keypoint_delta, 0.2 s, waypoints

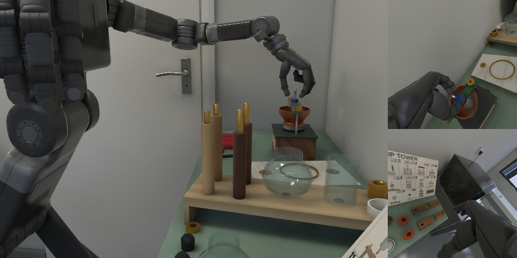R -111 28 279, 0 100 0, 36 0 -93, 96, tips 15 -12 123, 21 106 124, 4 106 125, -13 107 122, -28 104 102. L 304 167 1005, -1 100 0, -86 0 51, 29, tips 15 -25 124, 24 -69 125, 6 -69 125, -10 -40 63, -22 -39 59. Base. Camera 377, -1 26 96, 100 3 0

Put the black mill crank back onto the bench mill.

R500500500 L495464500496499501505500498t500502500i500498500m500498500r500500502l501500501 B500500500
